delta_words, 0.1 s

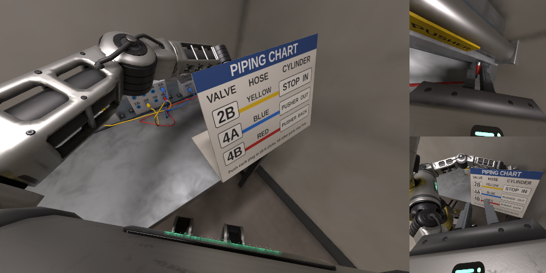R 362 3 92, -78 47 42, 47 0 88, 28. L 70 353 602, 10 73 68, 71 -53 46, 11. Base. Head 8 53. Camera 405, 0 80 60, 100 0 0

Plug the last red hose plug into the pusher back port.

R right 0 L right 1 up 1 near 1 tipaway 0 open 13 B500500500
